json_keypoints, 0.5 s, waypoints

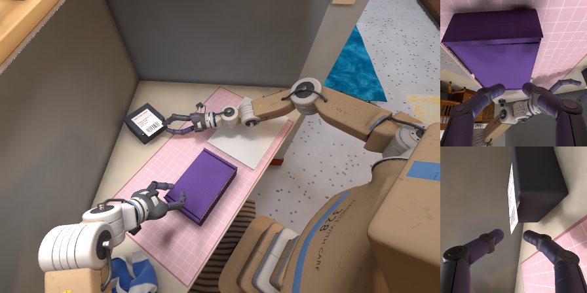R 684 -109 83, 77 62 -16, -12 -10 -99, 25, tips 0 -21 146, 0 21 147. L 478 72 137, 1 -66 -75, 100 1 1, 22, tips 0 20 146, 0 -19 147. Base. Camera 256 164 730, 29 -42 -86, -82 -57 0
{"right": {"points": [592.1, -183.6, 101.7, 687.2, -107.2, 104.8, 681.7, -111.8, 60.4], "thumb": [0.0, -21.0, 145.9], "index": [0.0, 20.5, 146.6]}, "left": {"points": [476.3, 151.1, 226.4, 498.8, 71.7, 136.8, 456.6, 71.4, 136.4], "thumb": [0.0, 19.7, 146.1], "index": [0.0, -19.0, 146.8]}, "base": [0.0, 0.0, 0.000]}

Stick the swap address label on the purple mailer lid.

{"right": {"points": [622.8, -160.5, 95.2, 717.0, -83.7, 94.4, 712.3, -87.6, 57.4], "thumb": [0.0, -16.8, 144.7], "index": [0.0, 13.9, 145.0]}, "left": {"points": [476.7, 151.6, 226.0, 499.4, 72.2, 136.4, 456.8, 71.9, 136.1], "thumb": [0.0, 19.9, 146.3], "index": [0.0, -19.5, 146.4]}}
